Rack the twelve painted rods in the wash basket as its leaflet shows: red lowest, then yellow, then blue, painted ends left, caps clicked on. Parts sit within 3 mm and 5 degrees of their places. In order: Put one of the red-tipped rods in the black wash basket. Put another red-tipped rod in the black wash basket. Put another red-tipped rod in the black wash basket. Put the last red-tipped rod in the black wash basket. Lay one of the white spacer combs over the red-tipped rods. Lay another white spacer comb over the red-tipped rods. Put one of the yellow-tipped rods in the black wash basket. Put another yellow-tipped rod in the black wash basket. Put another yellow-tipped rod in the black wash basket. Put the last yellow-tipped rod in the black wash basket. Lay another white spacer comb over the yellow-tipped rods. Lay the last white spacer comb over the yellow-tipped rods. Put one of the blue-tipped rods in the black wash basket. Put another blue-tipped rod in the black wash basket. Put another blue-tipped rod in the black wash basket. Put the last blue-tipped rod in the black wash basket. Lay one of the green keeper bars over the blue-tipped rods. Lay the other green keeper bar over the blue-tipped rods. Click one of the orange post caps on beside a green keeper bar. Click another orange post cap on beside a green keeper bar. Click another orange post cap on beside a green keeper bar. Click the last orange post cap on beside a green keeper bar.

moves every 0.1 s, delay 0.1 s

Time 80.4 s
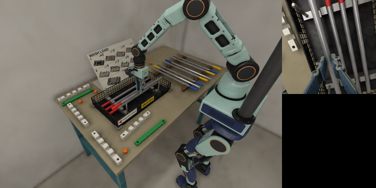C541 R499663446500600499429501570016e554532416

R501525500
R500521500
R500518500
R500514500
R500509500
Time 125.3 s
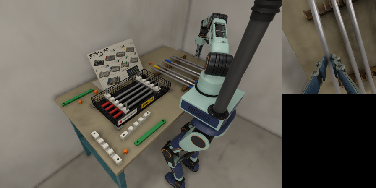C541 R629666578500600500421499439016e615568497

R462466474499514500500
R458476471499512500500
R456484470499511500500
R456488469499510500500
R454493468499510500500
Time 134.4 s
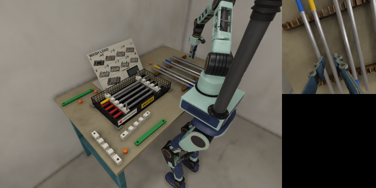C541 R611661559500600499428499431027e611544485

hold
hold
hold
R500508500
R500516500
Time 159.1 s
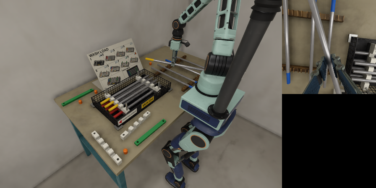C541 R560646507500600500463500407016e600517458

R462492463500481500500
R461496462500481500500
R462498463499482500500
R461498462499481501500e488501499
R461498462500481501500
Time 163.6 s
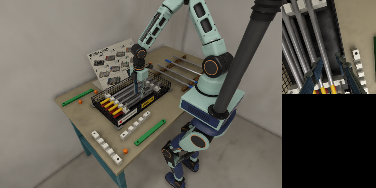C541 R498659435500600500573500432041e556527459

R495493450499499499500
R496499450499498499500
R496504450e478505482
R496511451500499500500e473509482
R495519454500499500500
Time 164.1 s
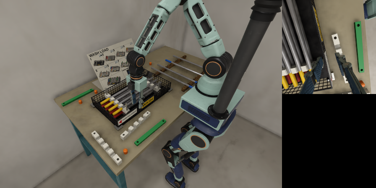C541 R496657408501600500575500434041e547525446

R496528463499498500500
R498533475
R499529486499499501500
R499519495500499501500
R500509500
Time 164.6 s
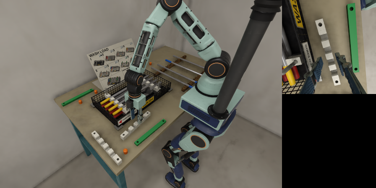C541 R495672394501600500576500435041e531534437

R500503500
hold
hold
hold
R500502500
R500505500
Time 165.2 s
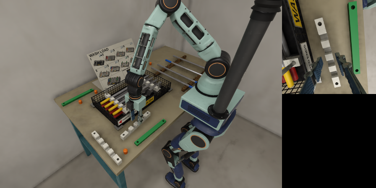C541 R495673394500600500577500436041e530535436

R500506500
R500505500
R500505500
R500506499
R500506499
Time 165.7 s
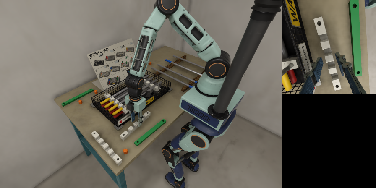C541 R495676394500600500577500436041e528537436

R500506500
R500506501
R500505500
R500505500
R500506500
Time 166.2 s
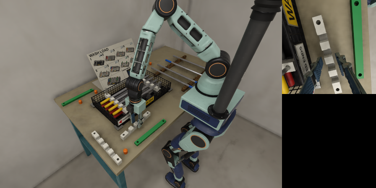C541 R495680394500600500577500436041e526538435

R500506500
hold
R500501500
R500500500500500500460
hold
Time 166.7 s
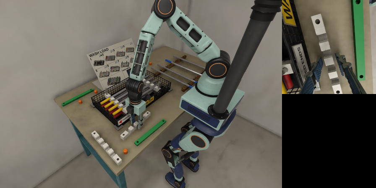C541 R495681394500600500577500436041e525540434

hold
hold
hold
hold
hold
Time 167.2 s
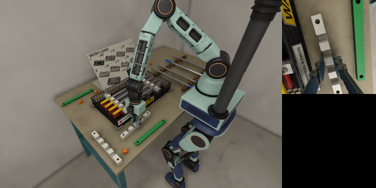C541 R495681394500600500577500436023e525540434

hold
R500492500500503500500
R500481500500506500500
R500466500500512500500
R500454500500516500500e528474507
R500450502500518500500e532473507
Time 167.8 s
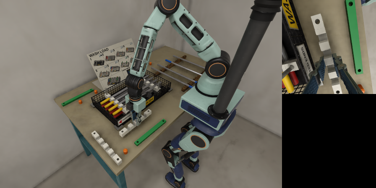C541 R495674394500600500570500428023e530534434

R501452506499519499500e534473503
R503459512499519499500e533476502
R504465519500519500500e533479503
R506474527500519500500e531483504
R507481535500519499500
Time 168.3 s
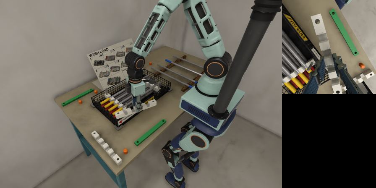C541 R496650399500600500541500409023e548520436

R509489543500519499500
R510495549500519500500
R511498552500519500500
R511499552501519500500
R511500552501519500500
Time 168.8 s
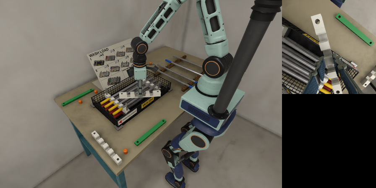C541 R501645422500600499506499400023e562515440

R512500553500519499500
R512499553500519499500
R511499552501519500500
R511499553502519500500
R512500553501519500500
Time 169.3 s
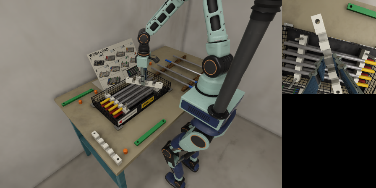C541 R506645451500600499470499405023e569514445

R512501554501517500500e508506518
R512502553500515500500
R511505547500516500500
R508507537501517500500
R504507521502514500500
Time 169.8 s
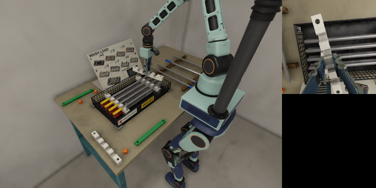C541 R512646478500600498441499419023e573517455

R501505509501509500500
R501503501
hold
hold
hold
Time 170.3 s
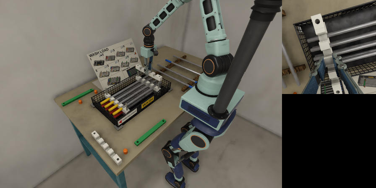C541 R514648484500600500430500429023e572519457

hold
R499499500
hold
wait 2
R500503499
R500506499
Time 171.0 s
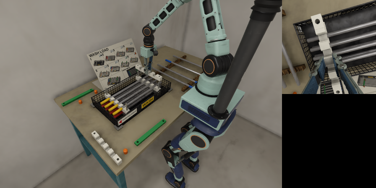C541 R513648484500600500430500428023e572519457

R500508500
R500509500
R500508500
R500506500
R500505500500501500500
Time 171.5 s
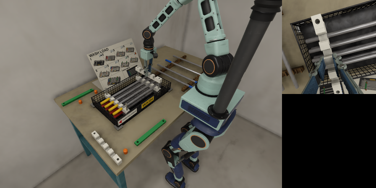C541 R513653484500600499430500428023e570521459

R500506500
R500510500
R500514500
R500518500
R500519500
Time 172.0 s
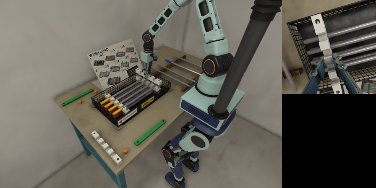C541 R513658484501600499430500429023e567523461

R500516500
R500513499
R500509500
R500506500
hold
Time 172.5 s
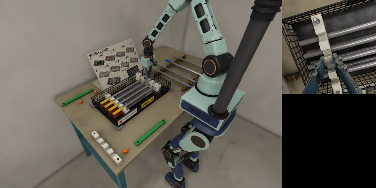C541 R513666484501600499430500429023e563527464

hold
hold
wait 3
R500500500500500500515
hold
hold
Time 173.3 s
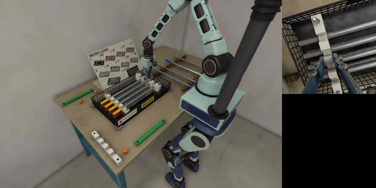C541 R513667484501600500430500429030e563527464

hold
R500497500
R500490500
R499480499500500500504
R499466497
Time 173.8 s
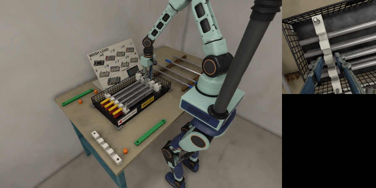C541 R513664484501600500430500429038e564526464

R495461489
R487470471
R480486457
R476495451
R476498450
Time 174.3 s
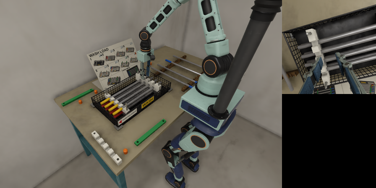C541 R507650470501600500430500429042e567518453

R477499450
R477500452e484501489
R477500451e483503489
R478501452e482503487
R477500451e481504486
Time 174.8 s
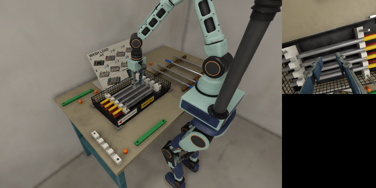C541 R495649444501600500430501429042e558518444

R477500451
R477500451
R477500452
R477500451
R478500452
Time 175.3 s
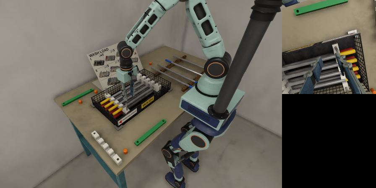C541 R483649417501600500430501429042e547521435

R477500452
R477500452
R477500451e478515482
R478500452e478516482
R477500451
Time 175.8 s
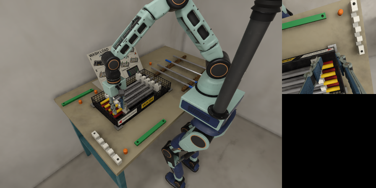C541 R470649391501600501430501429042e534528424

R477501451
R478504452
R479511454
R481524460
R485535468
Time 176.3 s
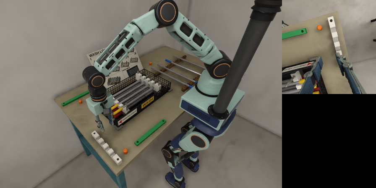C541 R459653365501600501430501429042e522539410

R490543481
R495543490
R498534497e490519498
R500520500
R500508501
